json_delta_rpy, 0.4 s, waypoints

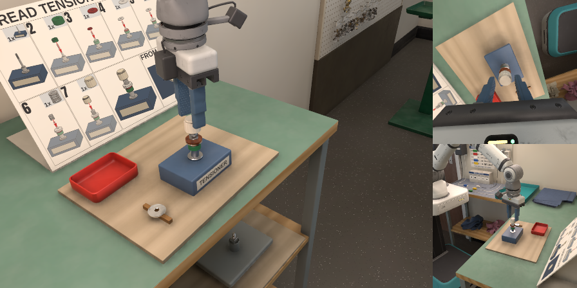R 701 0 132, -1 0 -100, -99 13 1, 39. Camera 235 309 457, 65 -50 -57, -63 -78 -4

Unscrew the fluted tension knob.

{"arm": {"position": {"x": 0.0, "y": -0.2, "z": -14.7}, "rotation": {"roll": -0.1, "pitch": 0.0, "yaw": -9.7}}}
